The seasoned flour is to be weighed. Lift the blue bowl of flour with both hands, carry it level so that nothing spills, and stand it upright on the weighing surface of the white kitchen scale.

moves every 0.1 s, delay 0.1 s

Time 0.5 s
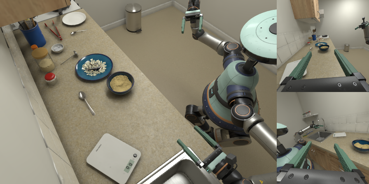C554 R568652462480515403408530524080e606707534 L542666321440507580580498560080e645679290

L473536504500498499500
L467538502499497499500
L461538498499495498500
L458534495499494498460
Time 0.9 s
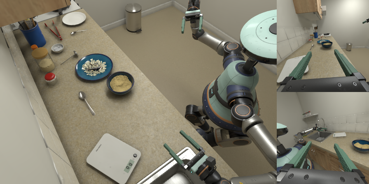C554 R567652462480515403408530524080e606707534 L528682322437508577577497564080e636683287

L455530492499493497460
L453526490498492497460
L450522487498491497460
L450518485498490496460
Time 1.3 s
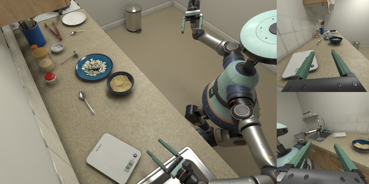C554 R567652462480515403408530524080e606707534 L507694318429513569570496572051e620688285

L450515483498489496460
L449512481498488496460
L448510479498487495460
L448508478497485494500
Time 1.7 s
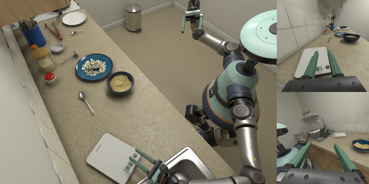C554 R567652462480515403408530524080e606707534 L485700310420520557556493582022e603696288

L450505478497483494500
L452504477497482495500
L456505478497482494500
L461505479497482493500
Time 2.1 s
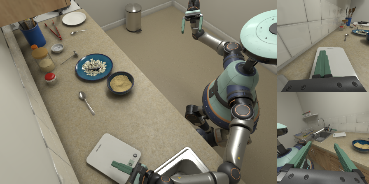C554 R567652462480515403408530524080e606707534 L464704300411530535534493594000e586701295

L468504482497482494500
L474505483497482494500
L480506485497482493500
L485507488497482494500
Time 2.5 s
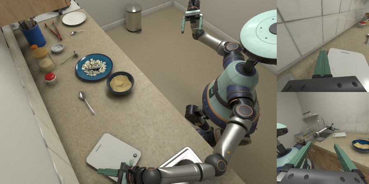C554 R567652462480515403408530524080e606707534 L453707294409540510509495599000e576698302

L489508491497483494500
L493509493497485494500
L497508495498487495500
L500506497498491497500
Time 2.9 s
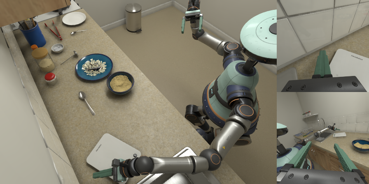C554 R567652462480515403408530524080e606707534 L449710291413547488486499599000e571695306

L500504499499495499500
L500502499
hold
hold
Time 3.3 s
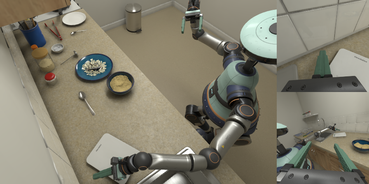C554 R567652462480515403408530524080e606707534 L450711290414548484482500598000e571695306

hold
L501504500
L501510500
L502516499
L503520499500499499500
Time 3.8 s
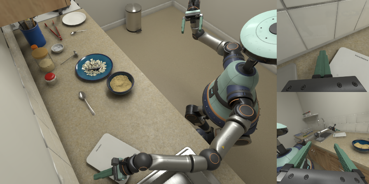C554 R567652462480515403408530524080e606707534 L450715290414548484482500598000e572697306

L505519502e507502494
L506515508500500500500
L508508511
L509504513
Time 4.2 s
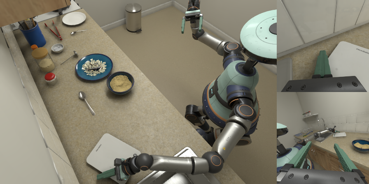C554 R567652462480515403408530524080e606707534 L453722293414548483481500598000e575698303

L510501517
L512501522
L516501527
L518501529
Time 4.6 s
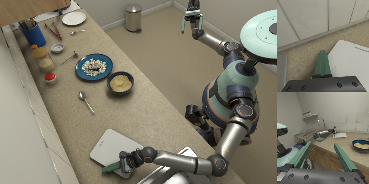C554 R567652462480515403408530524080e606707534 L458721302414548483481500598000e579698299

L517502530
L516502530
L515502526
L512502522
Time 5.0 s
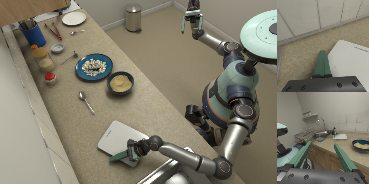C554 R568652462480515403408530524080e606707534 L465721314414548483481500598000e582699297

L509502516
L506502512
L503502507
hold
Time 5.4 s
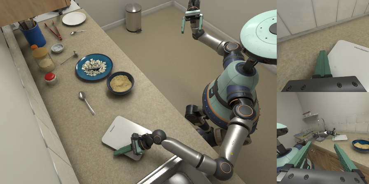C554 R568652462480515403408530524080e606707534 L468721319414548483481500598000e583699297

hold
R494504499501501500500 L499496501
R488510497501503501500 L497489501
R479517494502504502500 L495478504501503499500
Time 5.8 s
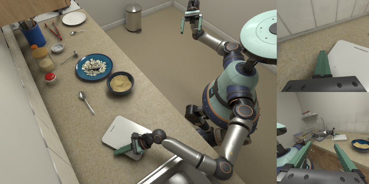C554 R565654462478516404408529526080e606708534 L468719319414548483481500598000e582698297

R471523493503505502500 L494473511502506498500
R464528492503506502500 L494473524503509498500
R461531492503507503500 L496475536503511498532e489490509
R460532492503508503500 L498478542504512498500e488488510
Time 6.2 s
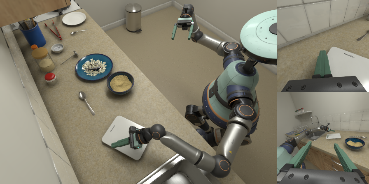C554 R550665458469519407410524535080e605713532 L465708329414551496493497600000e578695300

R459532492503508503460 L500481544504511497500e487491511
R459532492503507502500 L500484545503511497500
R459531492503507502500 L500485547503511498500
R459532492503507503500 L501487547504511497500
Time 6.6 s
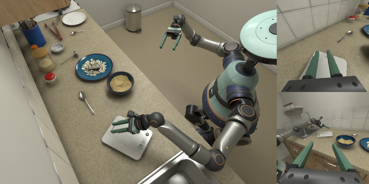C554 R533679455459522412413519545059e602718528 L465701349417554513510491599032e572692306

R460531492503507503500 L502488547504511497500
R460531492504507503500 L502489548504511498500
R460532492504508503500 L501490547503510498500
R460532491503508503500 L500492547503510498500
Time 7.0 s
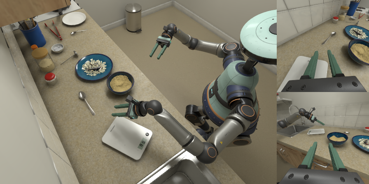C554 R515693451449525418417512555040e598722523 L466696369423557529525485596032e565690313

R460532490503508502500 L500494548504511497500
R461532488504508502500 L498499548504512497500
R464531487504508503500 L497503546504512498500
R467530486504508503500 L496509541504511498500
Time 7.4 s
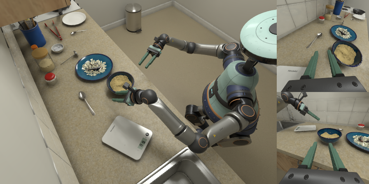C554 R499707446439527425424506564040e593726515 L465695390432557545541479589032e558689324

R471526487503508503500 L495512532503509498500
R479519489503507503500 L495512521502507498500
R487513492502505502500 L495511513502504499500
R494505496 L497506505501502500500
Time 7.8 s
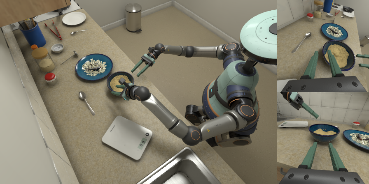C554 R489716441431527433430500571040e590728509 L463700401438557554549474583032e555692331

hold
R500500500
hold
L500500500
R498501498 L499503502
R495502495 L497507504
